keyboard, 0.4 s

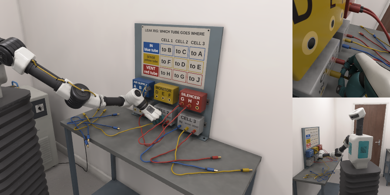R 83 588 1138, 29 89 36, 76 1 -65, 0, tips 16 37 106, 19 57 108, 6 45 62, -10 43 56, -22 42 51. Base. Camera 636, 0 36 93, 100 -1 0

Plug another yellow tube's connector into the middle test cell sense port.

> d3 r3 s1
